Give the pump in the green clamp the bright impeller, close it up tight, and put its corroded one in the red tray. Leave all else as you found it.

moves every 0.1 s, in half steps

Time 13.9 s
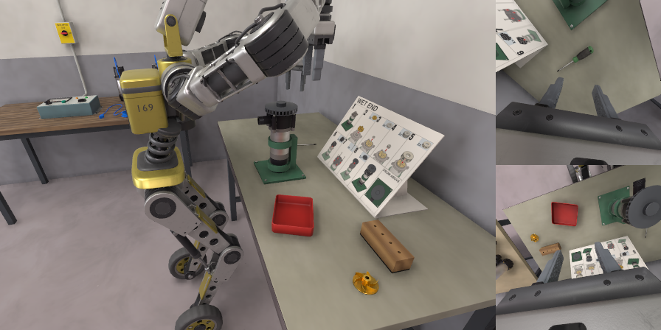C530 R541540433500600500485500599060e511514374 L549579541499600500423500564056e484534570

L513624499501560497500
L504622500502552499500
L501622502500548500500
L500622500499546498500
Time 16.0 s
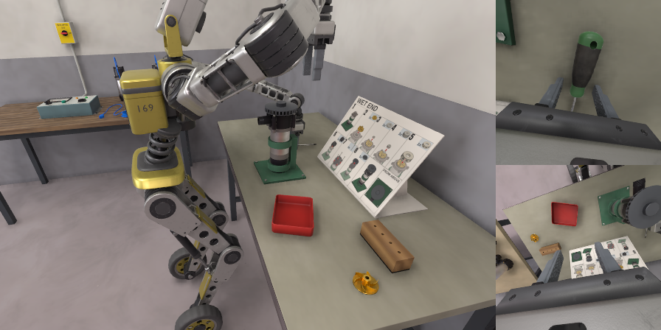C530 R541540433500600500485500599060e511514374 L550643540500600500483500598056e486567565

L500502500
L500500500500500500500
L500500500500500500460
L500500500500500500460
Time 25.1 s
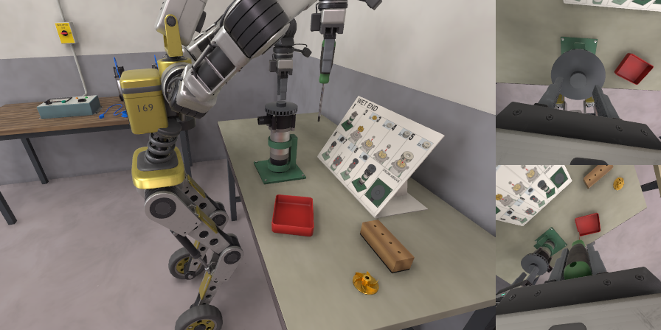C530 R547534424500600500481500402033e503506373 L528569487500600500504500400057e487509546

L500542500
L500536500
L500520500
L500506500e499496498
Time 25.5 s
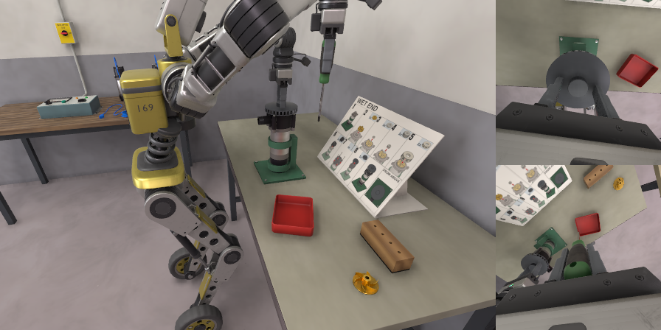C530 R547534424500600500481500402033e503506373 L528575487500600500504500400057e488512546

hold
L500500500500500500460
L500500500500500500460
L500500500500500500463
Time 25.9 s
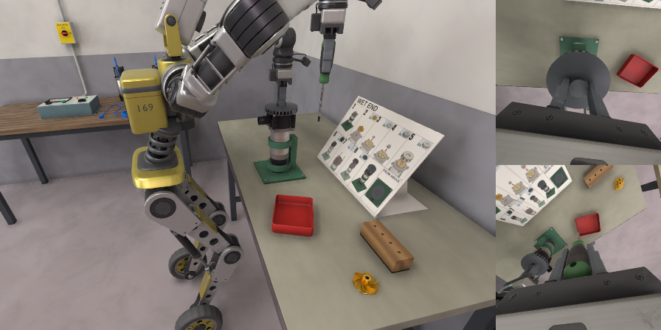C530 R547534424500600500481500402033e503506373 L528575487500600500504500400034e488512546

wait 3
L500486500
L498472501
L499466513
L499472532
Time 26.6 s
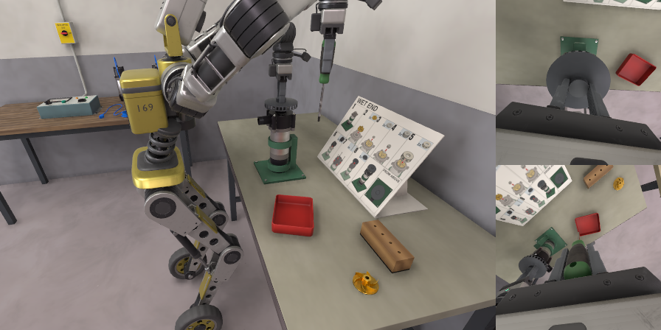C530 R547534423500600500481500402033e503506373 L528571488500600500504500400034e487510547

L499478565
L496486598e462498570
L497492616e454502580
L496498622e451510579
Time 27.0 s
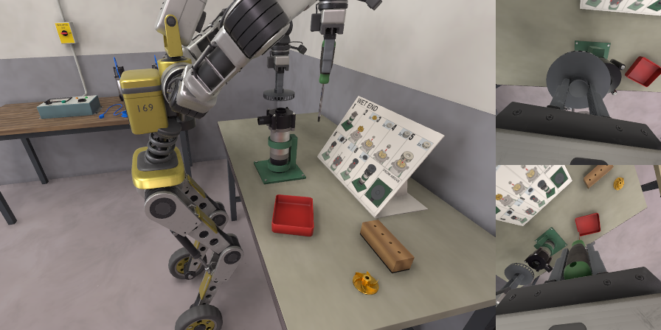C530 R547534424500600500481500402033e503506373 L527567507500600499504499400034e479510561

L496506622e449518576
L496514622e450524570
L496524619e451530565
L497538616e453534556
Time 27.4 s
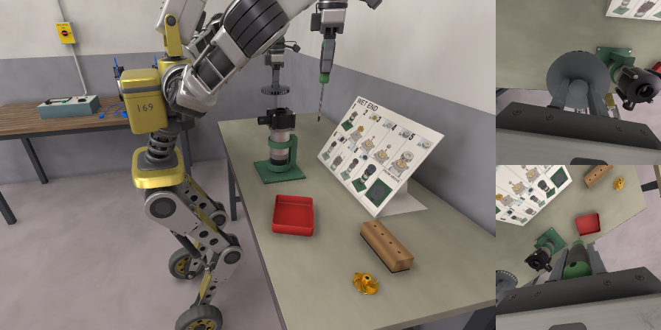C530 R547534424500600500481500402033e503506373 L526570534500600499504499400034e468515577

L497558606e459536548
L497574595502500499500
L497592576
L496606557
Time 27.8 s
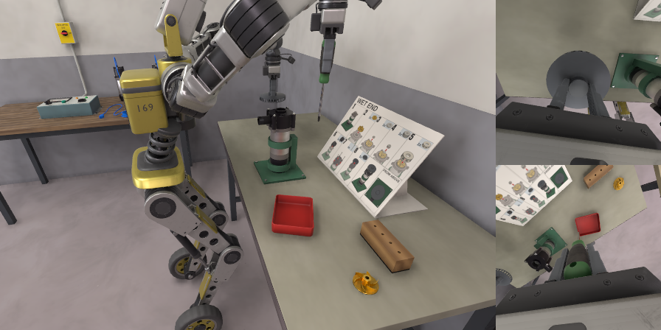C530 R547534424500600500481500402033e503506373 L525586555500600500504500400034e461525586

L499614536
L500618522e512548507
L499620510e517546501
L501622502e519544497
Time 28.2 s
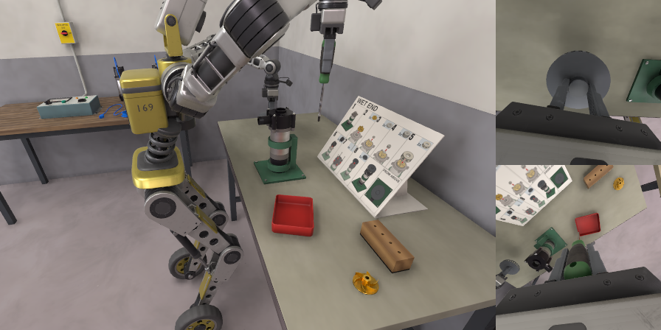C530 R547534424500600500481500402033e503506373 L525613560500600500504500400034e462536588

L500616500
L500606500
L500578500
L500550500
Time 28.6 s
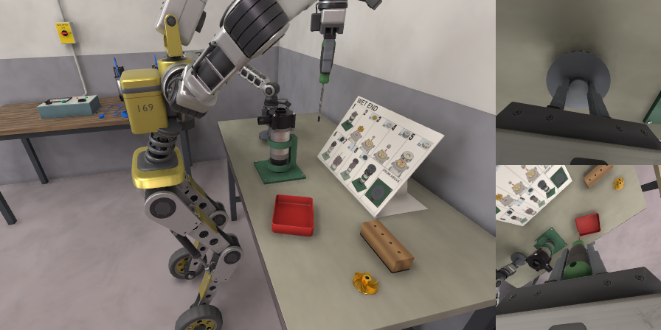C530 R547534424500600500481500402033e503506373 L525635560500600500504500400034e467546587

L502522499
hold
hold
L500502500500500500524
